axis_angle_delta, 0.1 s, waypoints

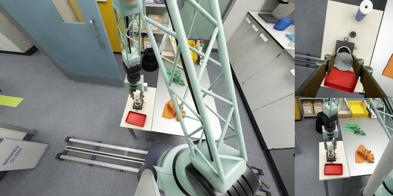R 482 379 140, 0 0 -100, 5 -100 0, 55. Camera 48 220 870, 52 8 -85, 15 -99 0

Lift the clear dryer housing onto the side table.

position: 0.0 0.0 4.6; rotation: 0.59 -0.18 0.78 0.1; gripper: 4.5
